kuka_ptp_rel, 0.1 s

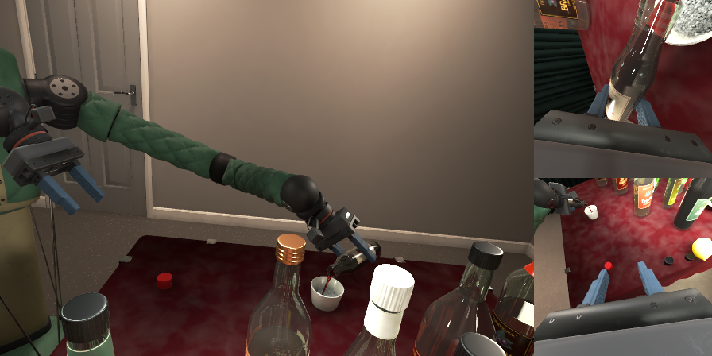R joints 83 25 -75 127 -134 84 64, 662 133 206, 64 40 -65, 55 -84 3, 52. L joints 49 54 -38 88 -154 71 -53, 963 611 58, 68 38 -62, -65 -7 -76, 43. Torso joints 635. Camera 1262 -16 476, -66 66 -35, 68 73 9

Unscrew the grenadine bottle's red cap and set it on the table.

R: PTP_REL {A1 -0.21, A2 0.44, A3 0.29, A4 0.56, A5 -0.17, A6 0.08, A7 0.61}
L: GRIP(33.1)
